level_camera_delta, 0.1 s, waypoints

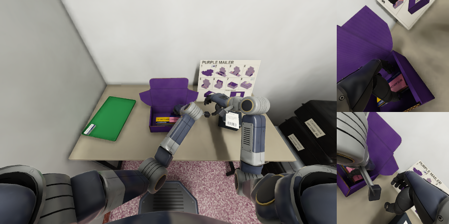R 230 481 399, -8 98 19, -38 -21 90, 55, tips 15 12 124, 21 82 125, 4 82 125, -13 83 122, -27 85 109. L 70 600 422, -24 97 -1, 2 0 -100, 63, tips 15 -8 125, 24 -86 125, 7 -86 125, -10 -40 66, -21 -39 60. Base. Head 0 52. Camera 1459, 0 79 61, 100 0 0

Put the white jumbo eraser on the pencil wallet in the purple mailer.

R499500499500498499501t500501500i500499500m500500500r500500500l500499500 L466450476500500500501t500500500i500499500m500500500r500500500l500500500 B501500500 E505497
